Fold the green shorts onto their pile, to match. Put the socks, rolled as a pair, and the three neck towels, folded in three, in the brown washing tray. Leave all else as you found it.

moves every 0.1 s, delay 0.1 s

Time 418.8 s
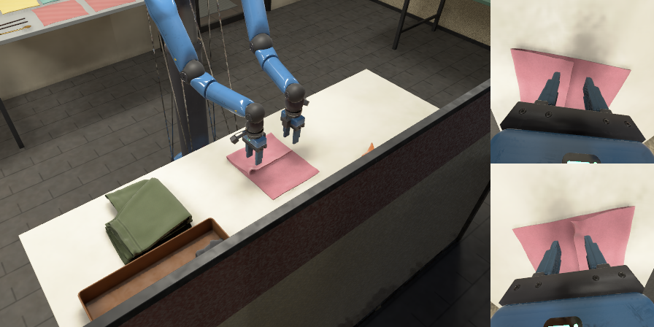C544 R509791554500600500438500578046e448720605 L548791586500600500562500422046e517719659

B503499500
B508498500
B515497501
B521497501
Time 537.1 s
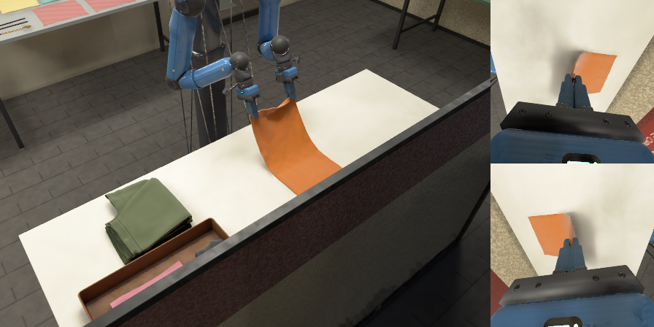C544 R509763588525591468443541571003e426744632 L550763621525592469558460429006e527747709

R484516520507500506500 L484516520506500505500
R485515519507500505500 L485515519506500505500
R486514518506500505500 L486513517506501505500
R487512515505500504500 L488512515505501504500
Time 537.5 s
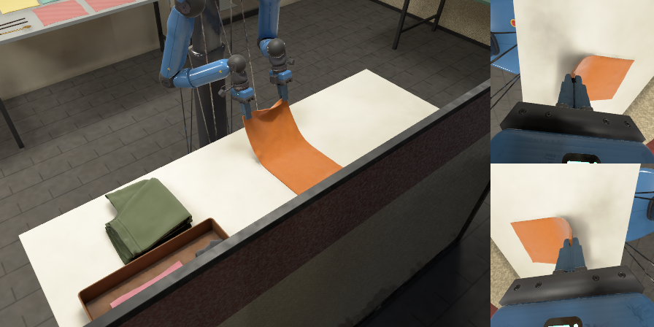C544 R502771597518596477440529574003e420742632 L542771630518596478561472426006e527746716

R489510512505500503500 L490510512504500504500
R494505507503500502500 L494505507
L498501503501500501500
hold
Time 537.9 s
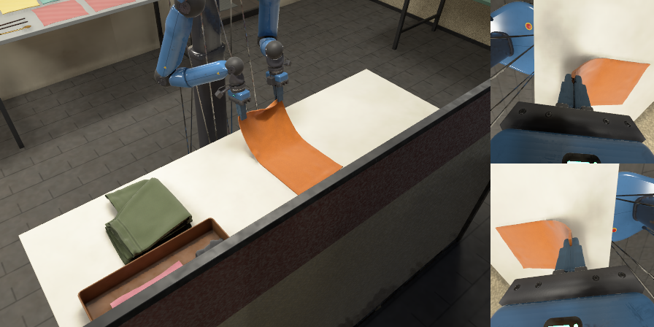C544 R497775602513598483439522576003e416740633 L538775635513598484562479424006e527745720

R500500500
hold
hold
R504500496502500501500 L503500495501500501500
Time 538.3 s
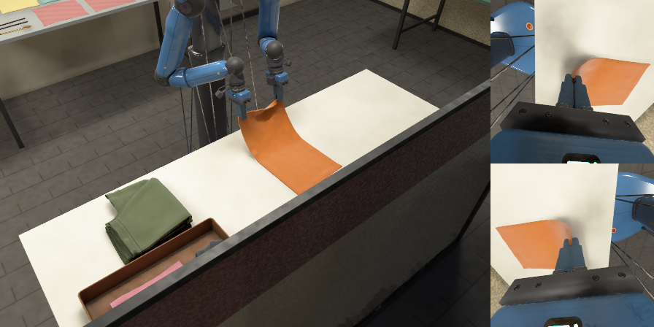C544 R497775602513598483439522576003e416740632 L538775635512598484562480424006e527745720

R508501491503500502500 L507501490502500501500
R510502487503500502500 L510502488502500501500
R511502485503500502500 L511503486502500502500
R512503484503500503500 L512503485503500502500
